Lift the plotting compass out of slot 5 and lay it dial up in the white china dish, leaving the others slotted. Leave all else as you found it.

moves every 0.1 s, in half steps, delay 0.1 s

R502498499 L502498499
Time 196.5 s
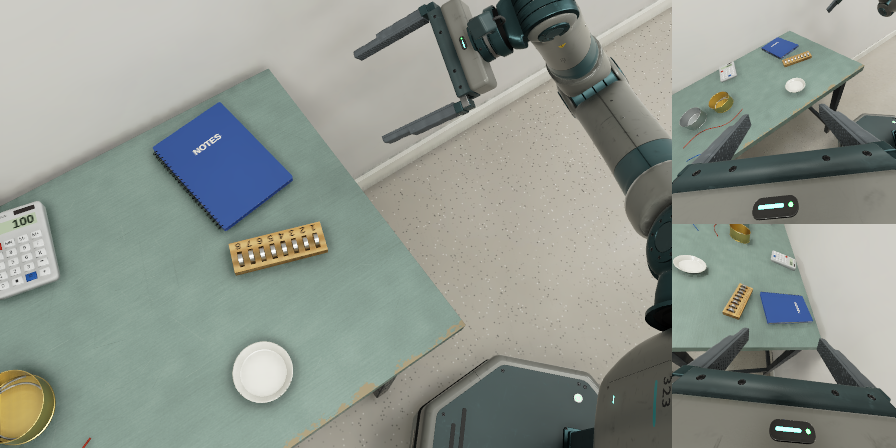C566 R517685385421561491469473591128e618711410 L476675222486560579599508511128e527686116

R491498484498500501500
R473498458494500500488
R452500429491502498500
R436504404487502500466e433462513
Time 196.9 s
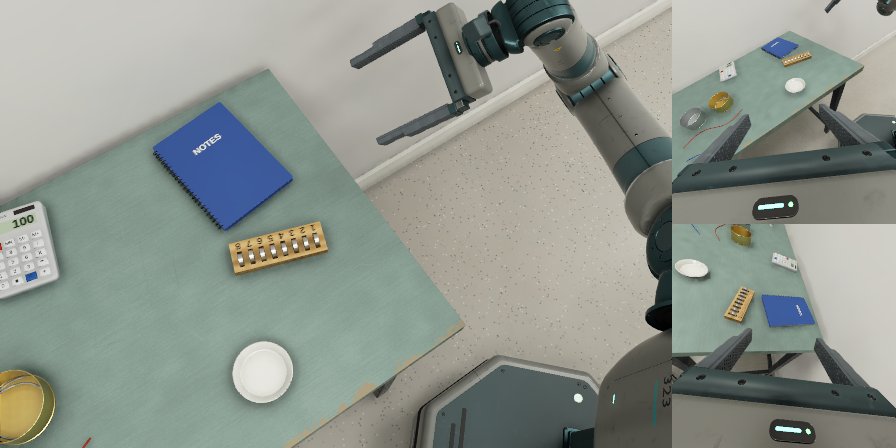C566 R514685381421561490469475592116e617710411 L476675222486560579599508511128e527686116

R428508390485502500500e407476502
R426514382485502500461e383500484
R425522380485502500500e369522465
R423530381483502499481
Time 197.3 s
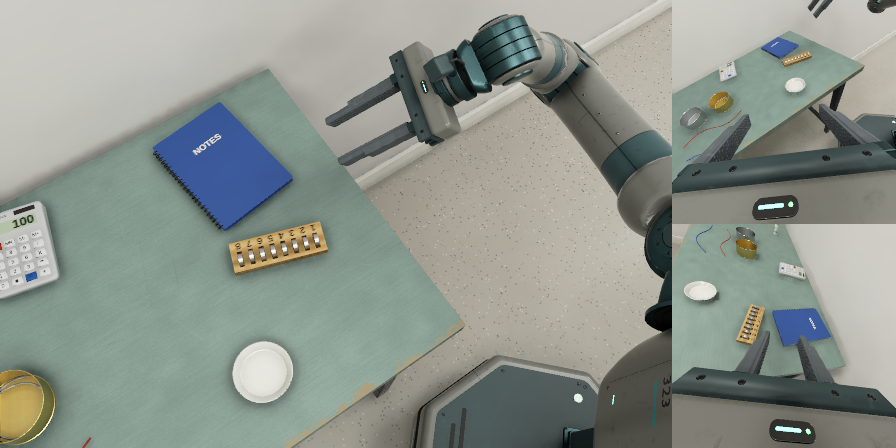C566 R502687363422561487471483594047e603705412 L475675222487560579599508511128e527686116

R425544385483502499500
R427558392483502499500
R434572409484502501500
R443582427485502500500
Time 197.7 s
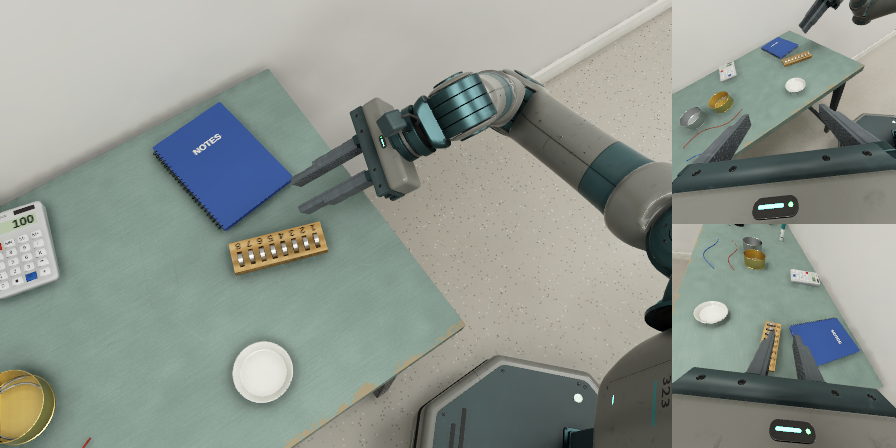C566 R489695345422560482472492596033e583713403 L475675222487560579599508511128e527686116

R454582451487502500500
R466574470489500499500
R481552485
R492530494496500501500
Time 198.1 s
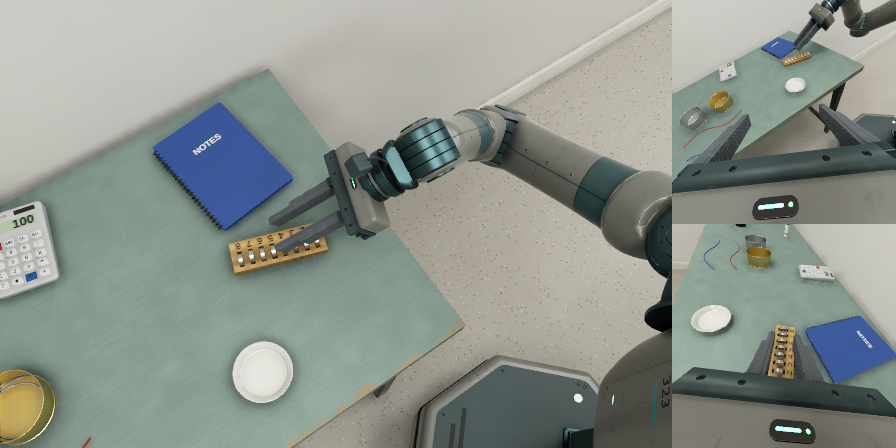C566 R481709336422559478473499596033e579725394 L475675222487560579599508511128e527686116

hold
hold
hold
hold
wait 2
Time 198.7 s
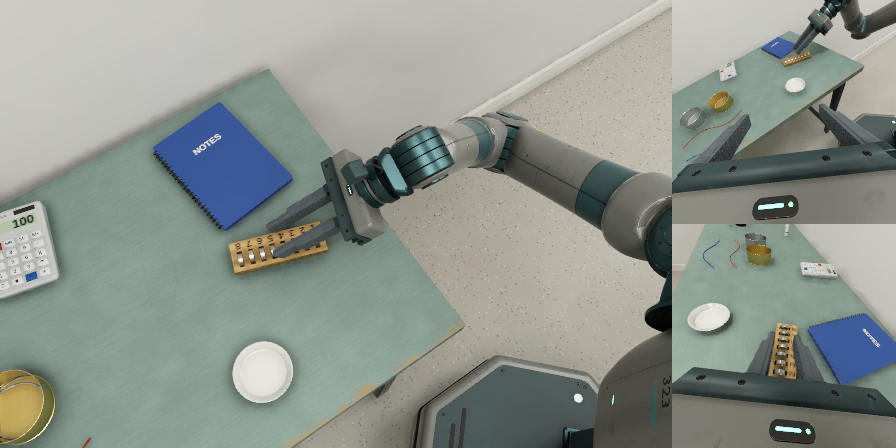C566 R480711336422559478473500596033e581728392 L476675222487560579599508511128e527686116

R502496501
hold
R502496501
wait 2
R494514500
R487528498
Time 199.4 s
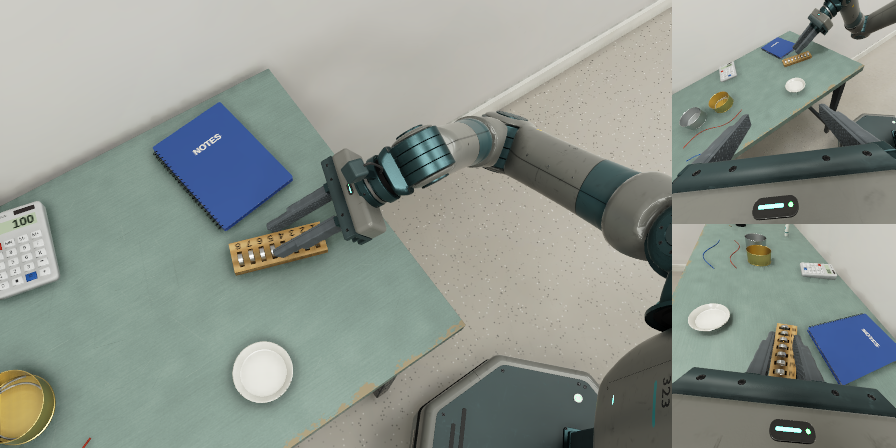C566 R480711336422559478473500596033e581728392 L476675222487560579599508511128e527686116

R485538498
R489536497
R496528499
R498520501
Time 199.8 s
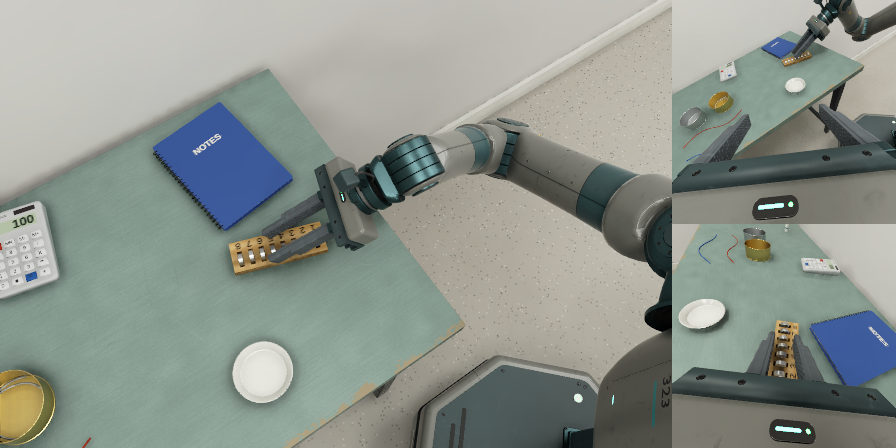C566 R478717336422559478473500596033e582730391 L475675222487560579599508511128e527686116

R500512500
hold
hold
R502498501500500500497
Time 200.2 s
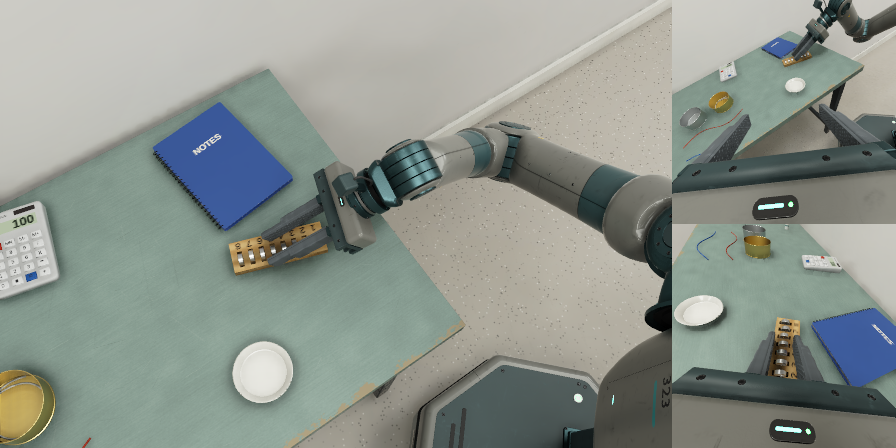C566 R477719335422559478473500596033e584732390 L476675222487560579599508511128e527686116

R502498501500500500496
hold
R502498501500500500497
hold
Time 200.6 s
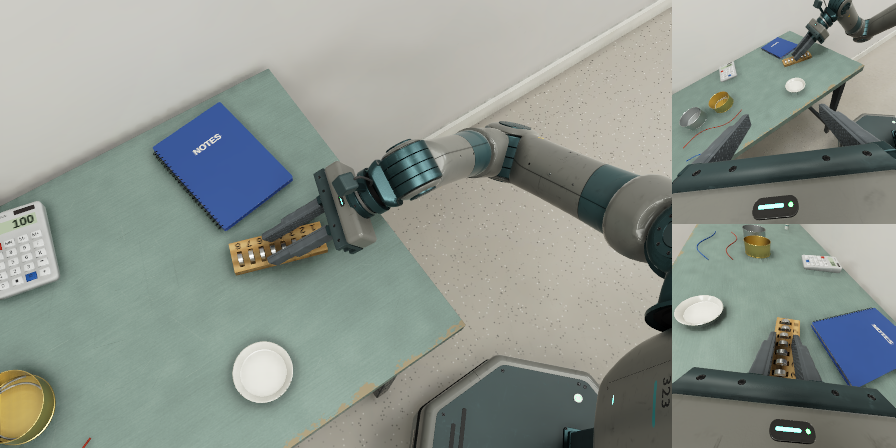C566 R477719336422559478473500596026e584732390 L475675222487560579599508511128e527686116

R502498499500500500497
hold
R500498500500500500497
hold
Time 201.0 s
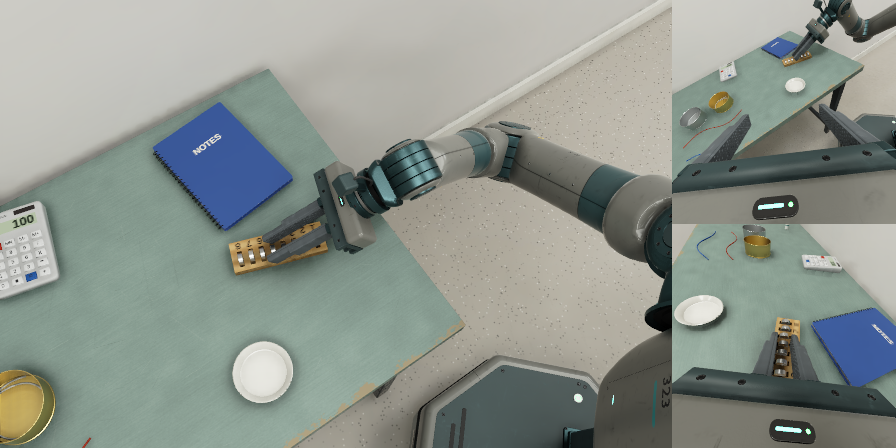C566 R477719335422559478473500596020e584732390 L476675222487560579599508511128e527686116

R502498501500500500497
hold
hold
hold
hold
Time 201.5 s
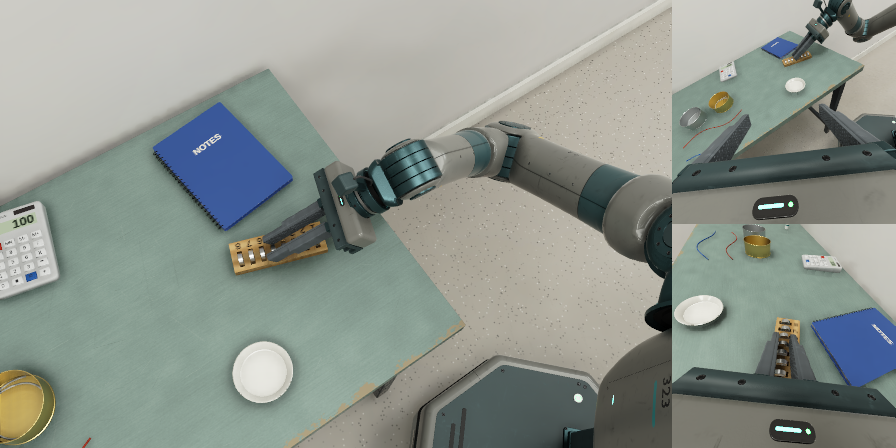C566 R477719336422559478473500596019e584732390 L476675222487560579599508511128e527686116

R502492499
R502484499
R502472499
R501464498500502500500
R503458480501508498500
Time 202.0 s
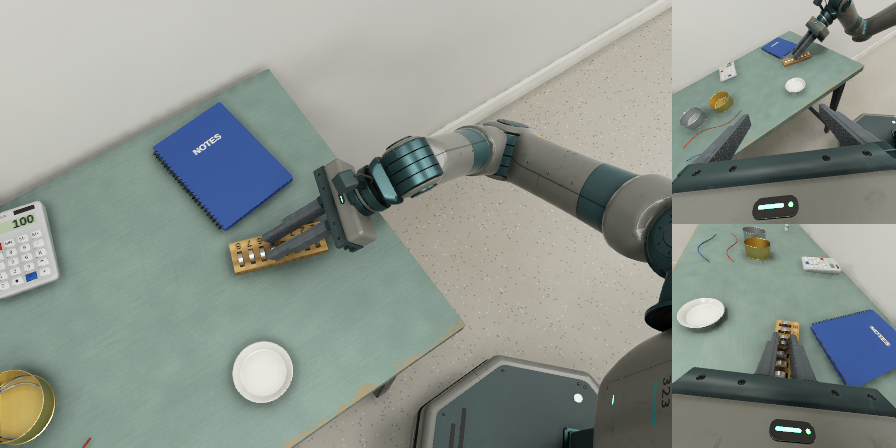C566 R477717335422559478473500596019e582731390 L476675222487560579599508511128e527686116

R504458455500514494500
R505464424500522487500
R506472400499530484500e353464426
R507480383501536481500e340438424
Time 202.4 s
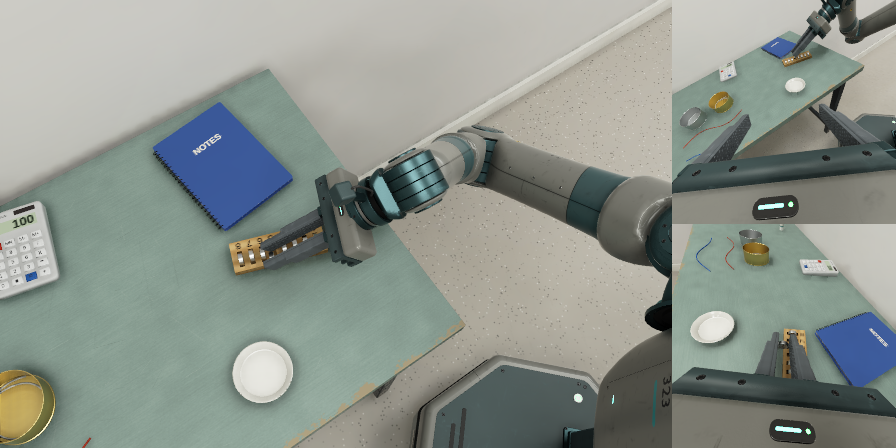C566 R478710325424563486484501599019e564727382 L475675222487560579599508511128e527686116

R511488380501538481500e343416421
R511492388501534483500e358402429
R510498399500530485500e378372452
R508504408500528485500e390342466
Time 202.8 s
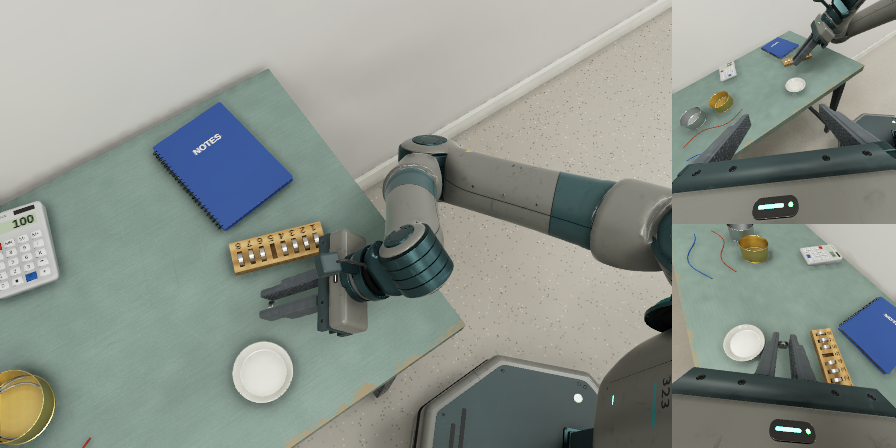C566 R479709307429570500502502600019e544717372 L475675221487560579599508511128e527686116

R510512412499530484500e398332459
R511518418499528484500e413350444
R509526431500524485500e436402438
R508528450499516490500e461446451
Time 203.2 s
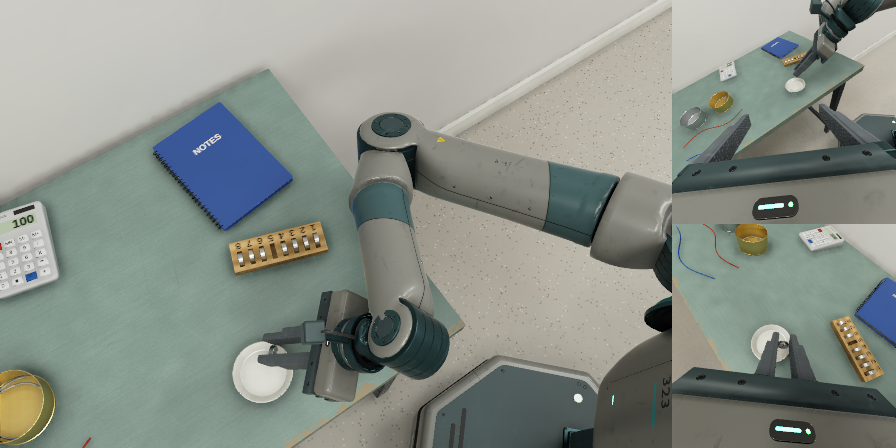C566 R480711292435575513519500598019e526691365 L475675221487560579599508511128e527686116

R506520471e481478470
Re493490492
hold
hold
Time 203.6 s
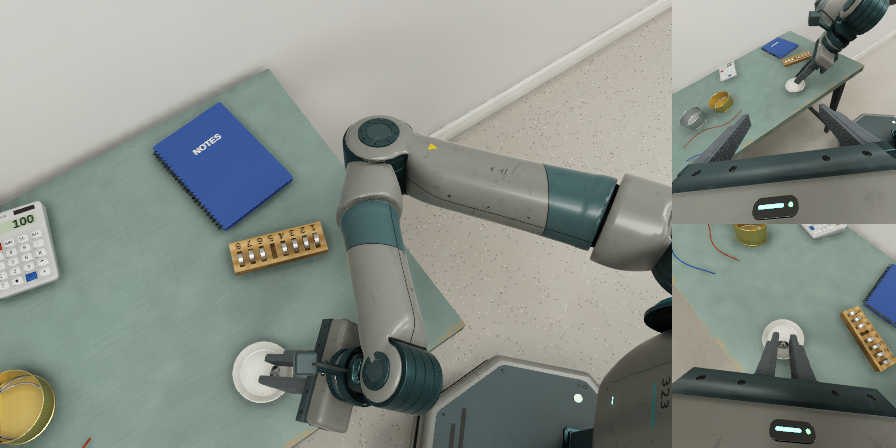C566 R480714287439578516525500597019e521683358 L475675222487560579599508511128e527686116

hold
R499512502e502494508
R495524506e504484513
R492528507498502501500e503476518
R489522505e503476516
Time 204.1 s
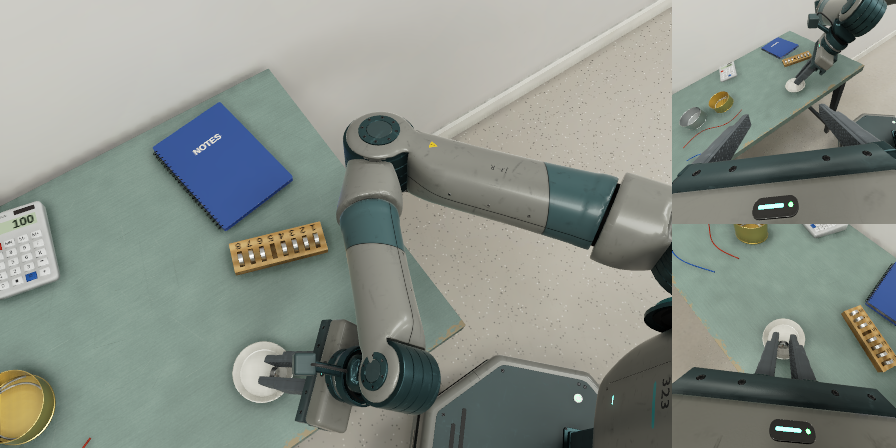C566 R479717287439578516525500597019e521681360 L475675221487560579599508511128e527686116

R487514504e501480512
R485508504e501478512
R485506506e501476512
R483506507e501474512
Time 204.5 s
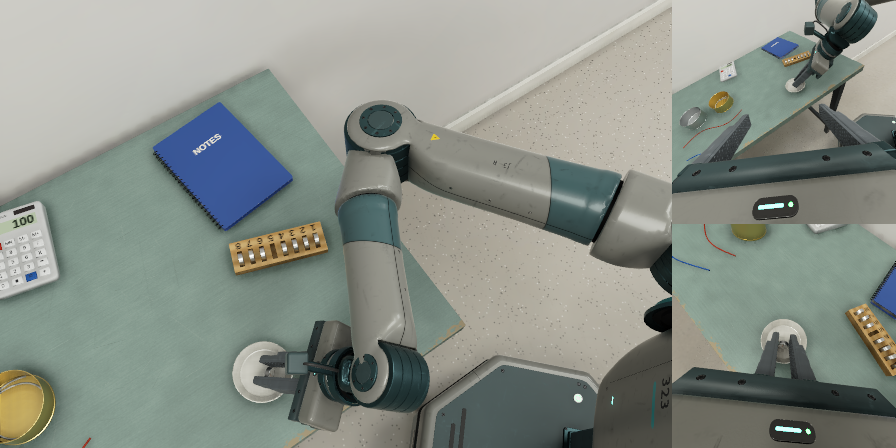C566 R477720288439578516525500597019e521677362 L475675221487560579599508511128e527686116

R485508506499500498496e501476510
R487510506499500498509e500478508
R491508505e500478506
R493506504e500480500
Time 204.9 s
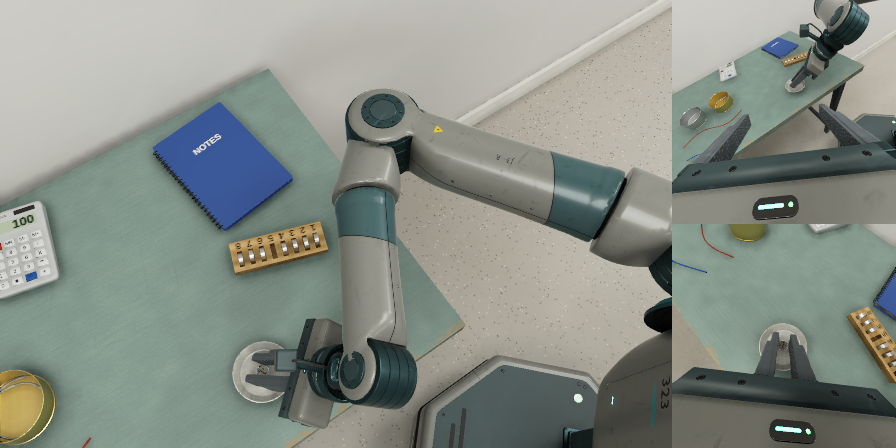C566 R474721289439578515525501597020e521674363 L475675221487560579599508511128e527686116

Re500480500
R501502502e499478498
hold
hold
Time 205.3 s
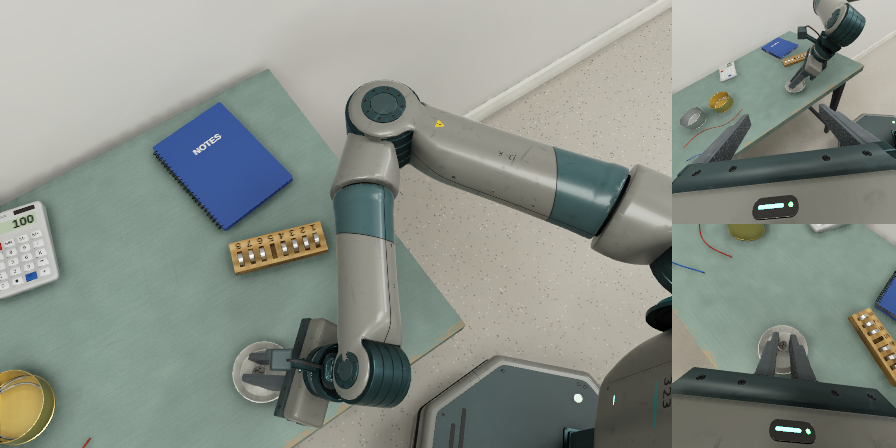C566 R473722289439578515525501597020e521669363 L476675221487560579599508511128e527685116

hold
hold
R502500501500500500513
hold
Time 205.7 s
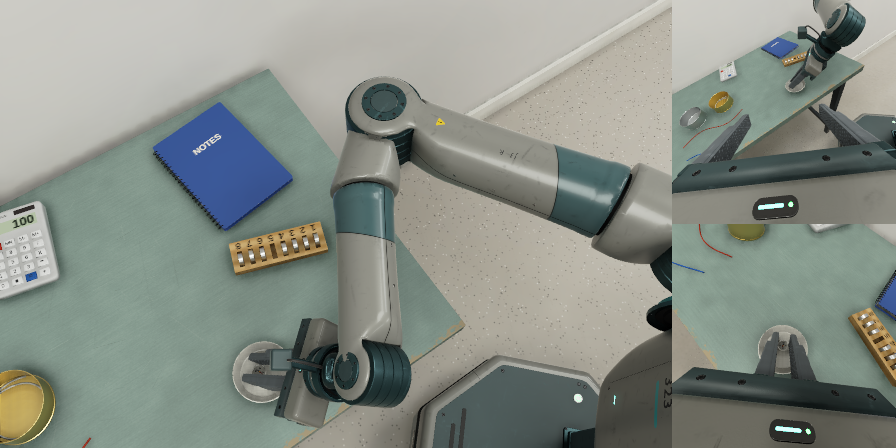C566 R473722289439578515525500597020e521669363 L475675221487560579599508511128e527685116

hold
hold
R502488501501498502500
R504470501
R506446500502500508500e496456499
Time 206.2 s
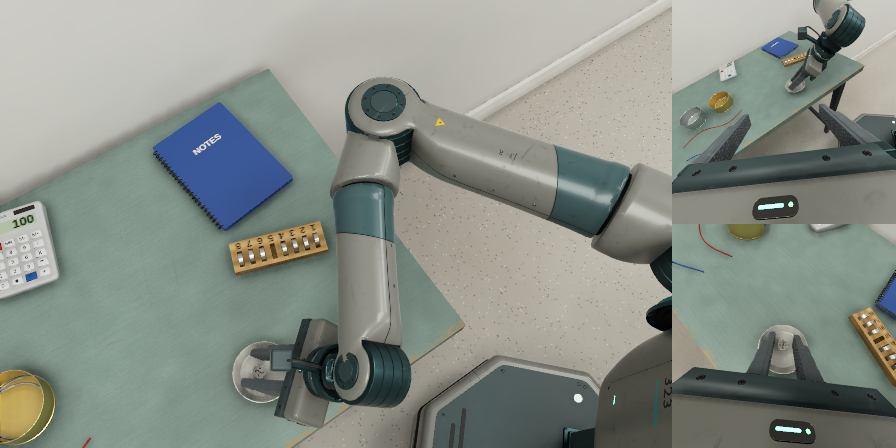C566 R473722289439578515525500597033e521669363 L475675221487560579599508511128e527685116

R512422499504500515500e493416490 Le497500503
R519406494507500523500e494376479
R529392492507500531500e499344467
R535396492508500533540e505336455
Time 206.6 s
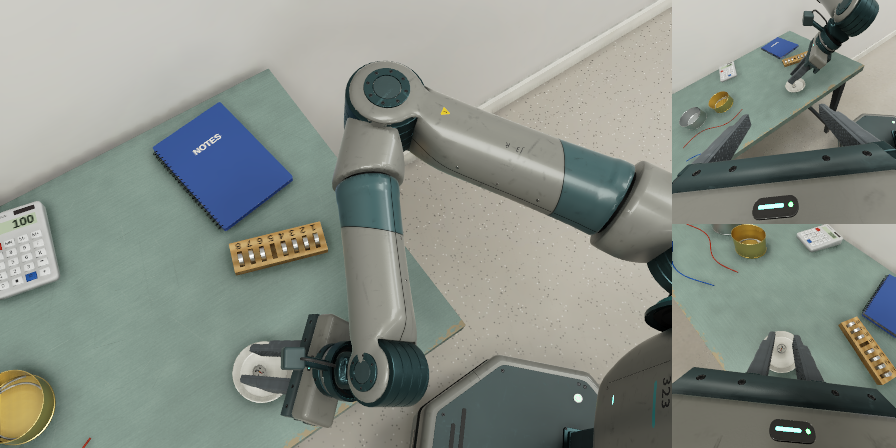C566 R474711288433573517525500597033e520657362 L475675222487560579599508511128e527685116

R540404495508500529540e513344452
R538420495506500519540e520362455
R536436496503500512540e524384462
R526456497502500506540e523414470
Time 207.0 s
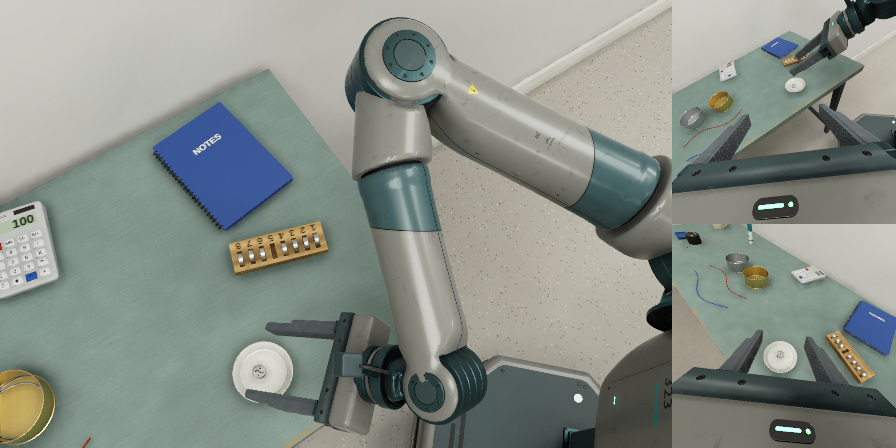C566 R480695287422559519524500597078e522630354 L476675221487560579599508511128e527685116

R516476499502500501520
L502498501
hold
hold
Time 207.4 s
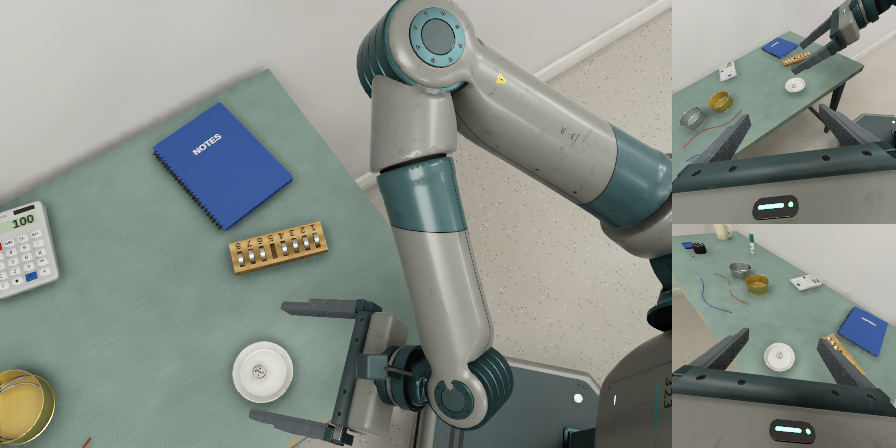C566 R483689286420557520524500597128e525619350 L476675221487560579599508511128e527685116

hold
hold
hold
hold
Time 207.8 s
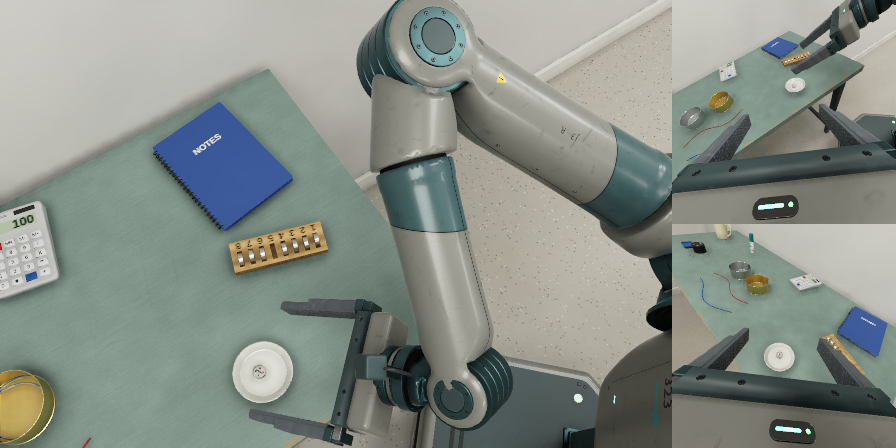C566 R483689286421557520524499597128e525619350 L476675221487560579599508511128e527685116

hold
hold
hold
hold
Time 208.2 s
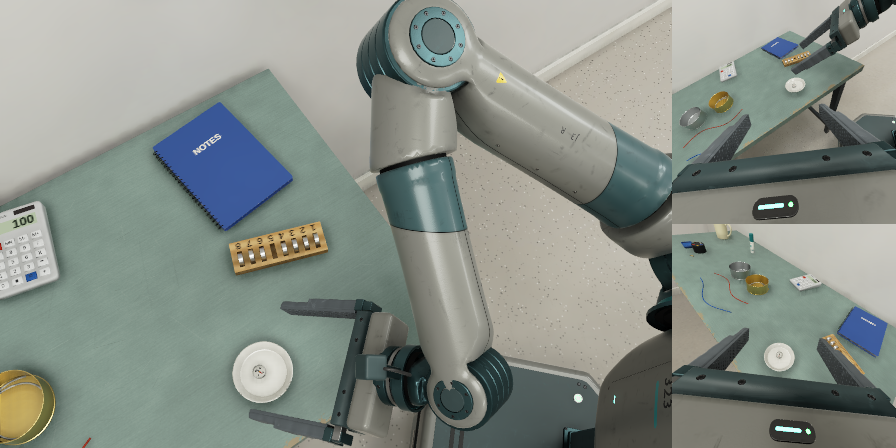C566 R483689286421557520524499597128e525619350 L476675221487560579599508511128e527685116

done
